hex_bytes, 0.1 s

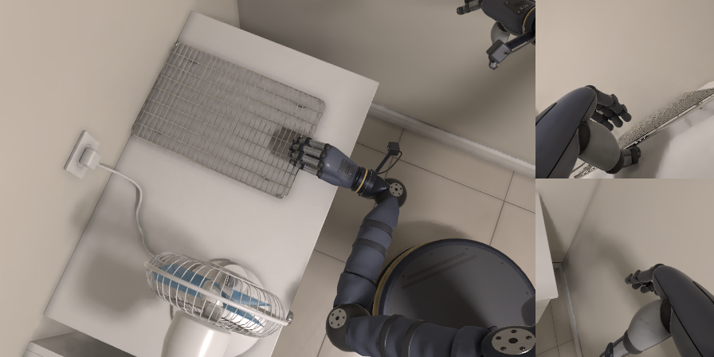R 384 890 454, 0 100 0, -38 0 92, 96, tips 15 -12 123, 21 106 124, 4 106 125, -13 107 122, -28 104 102. L 77 1174 315, -78 51 36, 46 86 -21, 36, tips 15 -21 124, 21 -73 126, 4 -73 126, -13 -74 122, -27 -76 109. Camera 1207, 0 98 21, 100 0 0

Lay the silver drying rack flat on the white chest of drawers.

8008008008008008000008008008008008008008008008008008008008008008007FE7F181C8118047FA99580380E7FE800800800800800800800800800800800800
